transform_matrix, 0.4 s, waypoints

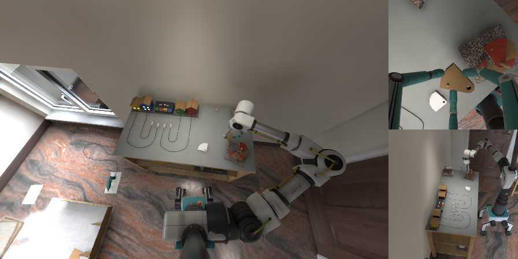R 515 -253 159, 1 1 -100, -100 -3 -1, 40, tips 0 -26 198, 23 13 199, -23 14 199. Base. Camera 143 -9 965, 46 0 -89, -2 -100 0
matrix: 0.033 -0.999 0.008 0.515 -0.999 -0.033 0.009 -0.253 -0.008 -0.008 -1.000 0.159; gripper: 0.040; thumb: 0.000 -0.026 0.198; index: 0.023 0.013 0.199; middle: -0.023 0.014 0.199
base: 0.000 0.000 0.000

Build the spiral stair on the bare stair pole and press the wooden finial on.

matrix: 0.015 -1.000 -0.001 0.480 -1.000 -0.015 0.001 -0.320 -0.001 0.001 -1.000 0.159; gripper: 0.025; thumb: 0.000 -0.019 0.196; index: 0.009 0.007 0.196; middle: -0.009 0.008 0.196
